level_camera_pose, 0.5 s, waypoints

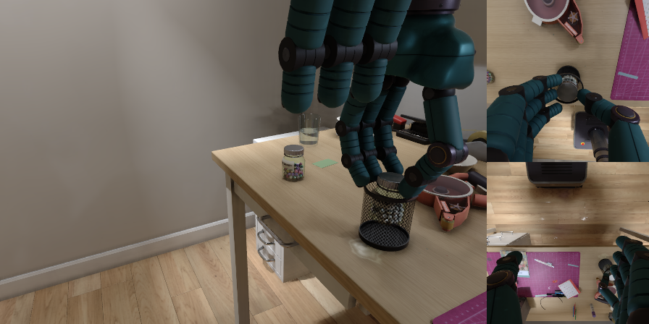R 123 42 179, 0 100 0, -41 0 91, 202, tips 0 -119 232, 37 116 235, 0 116 235, -37 116 235. L 228 225 478, -2 100 3, 41 3 -91, 41, tips 0 35 232, 37 -25 233, 0 -35 236, -37 -25 233. Camera 351, -1 38 93, 100 4 0
R531510295500600500459500591202t500500500i500500500m500500500r500500500 L557556370498600503541503409041t500500500i500500500m500500500r500500500

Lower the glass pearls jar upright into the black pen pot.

L557555370498600503541503409055t500508500i500486501m500494500r500487501
